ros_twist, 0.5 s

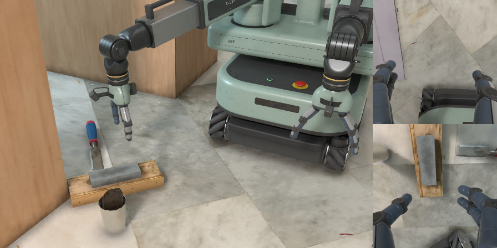R 573 -369 197, -4 2 -100, -68 -73 2, 79, tips 0 -49 146, 12 47 147, -12 47 147. L 494 175 261, 0 0 -100, 0 -100 0, 126, tips 0 75 145, 12 -74 147, -12 -74 147. Camera 1444 253 830, -78 -38 -51, -44 90 0

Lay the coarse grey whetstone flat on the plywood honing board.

finished: true
